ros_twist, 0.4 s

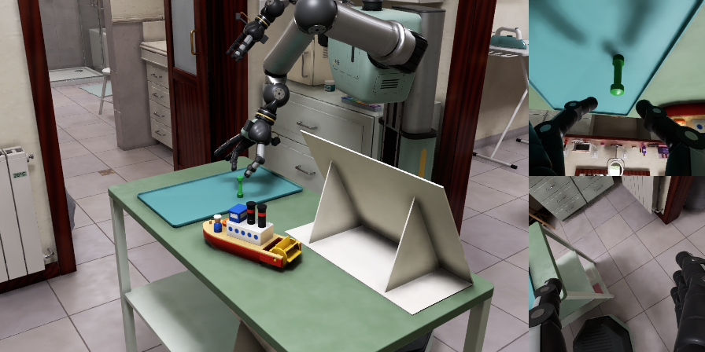R 371 -468 302, 68 4 -73, -15 -97 -20, 126, tips 0 -75 145, 23 74 147, 0 74 147, -23 74 147. L 526 182 92, 50 21 -84, -38 93 0, 44, tips 0 32 145, 23 -102 129, 0 -30 146, -23 -102 129. Base. Camera 900 1587 654, -28 -88 -37, -95 30 1

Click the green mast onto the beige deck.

right_twist: {linear: {x: 0.000, y: 0.000, z: 0.000}, angular: {x: 0.00, y: 0.00, z: 0.00}}
right_gripper: {position: 0.126}
right_thumb: {thumb_x: 0.000, thumb_y: 0.000, thumb_z: 0.000}
right_index: {index_x: 0.000, index_y: 0.000, index_z: 0.000}
right_middle: {middle_x: 0.000, middle_y: 0.000, middle_z: 0.000}
right_ring: {ring_x: 0.000, ring_y: 0.000, ring_z: 0.000}
left_twist: {linear: {x: 0.003, y: -0.001, z: -0.080}, angular: {x: 0.00, y: 0.00, z: 0.00}}
left_gripper: {position: 0.029}
left_thumb: {thumb_x: 0.000, thumb_y: -0.013, thumb_z: 0.000}
left_index: {index_x: 0.000, index_y: 0.000, index_z: 0.000}
left_middle: {middle_x: 0.000, middle_y: 0.015, middle_z: 0.000}
left_ring: {ring_x: 0.000, ring_y: 0.000, ring_z: 0.000}
cmd_vel: {linear: {x: 0.000, y: 0.000}, angular: {z: 0.000}}
